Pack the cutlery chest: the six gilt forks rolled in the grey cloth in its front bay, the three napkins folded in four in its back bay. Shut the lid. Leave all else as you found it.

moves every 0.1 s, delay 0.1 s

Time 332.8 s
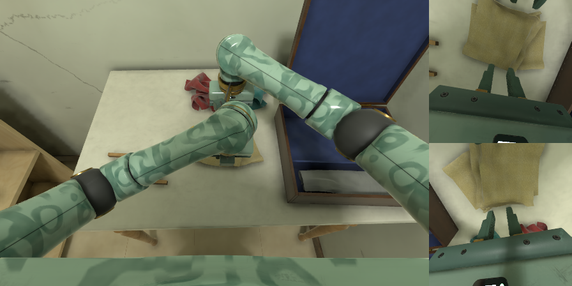C558 R513624346500600500400500503024e567575298 L508628316500597525600502495026e443597280 E500558

R510500502500511500500 L485500504495513502497
R510501502500511500500 L486500504495513502500
R509501502500511500500 L486500505494513502500
R509500502500512500500 L488500505494513502500
R509500502500512499500 L489499506494513502500
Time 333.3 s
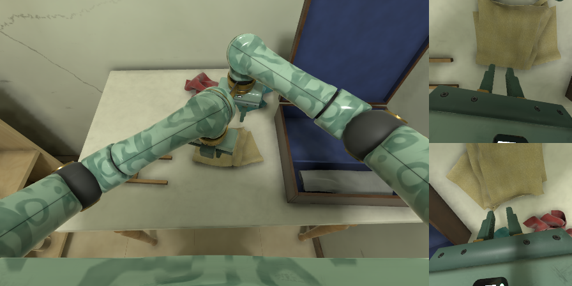C558 R519625347499600500403499525024e571576297 L500628318501599514595503470023e436595283 E500558

R508500502500511499500 L490499506494513501500
R507501501500511500500 L491500506495513501500
R506501501500512500500 L492500507495512502500
R506501501500512500500 L493499507495513502500
R506500502500510500500e502503498 L495500507497513501500
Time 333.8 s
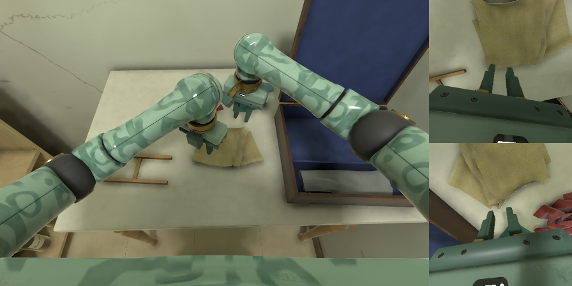C558 R523625348500600500411500546024e574575297 L494628322501600503585501448023e434592286 E500558

R506500502500510500500 L496500509499514501500
R505501501500510500500 L497500510500514501500
R505501501500510500500 L497499511500514500500e505501499
R505501501500510500500 L497500511500514500500
R505500502500510500500 L497501512501514500500
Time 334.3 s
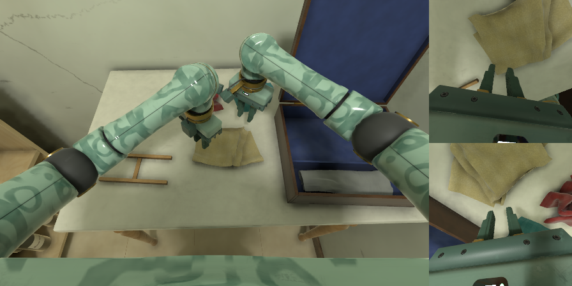C558 R526626349500600500422500562024e575576296 L492628327500600500569500427023e435590287 E500558

R504500502500510500500 L497501513501514500500
R504500501500510500500 L497501514500515500500
R504501501500510500500 L498501514500515500500
R504501501500510500500 L499501514501514500500
R504501501500510499500 L499501515501514500500
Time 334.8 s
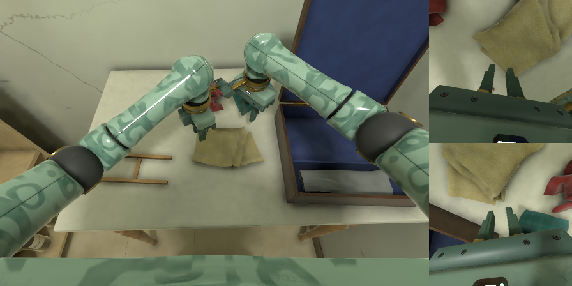C558 R528626350499600500435500576024e576576296 L491629334500600500546500411023e438589288 E500558

R503501501500510499500 L498502516500514501500
R502501501500510500500 L498503517500515501500
R502502500500510500500 L499503517501515500500
R502502500500510500500 L499503517501514500500
R501502500500510500500 L501505517500514500500
